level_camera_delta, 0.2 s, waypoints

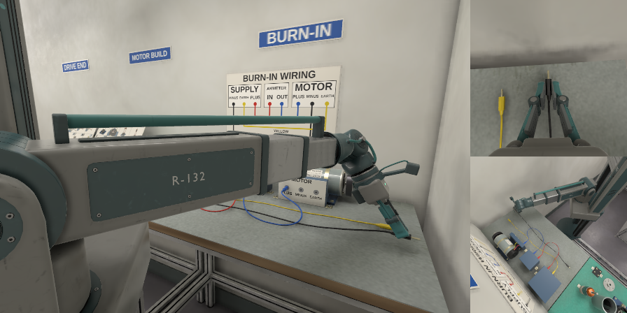R 392 281 545, 49 82 -30, -52 0 -85, 11. Base. Camera 337, 0 19 98, 100 0 0

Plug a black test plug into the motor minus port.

R460466545500465500489 B500500500
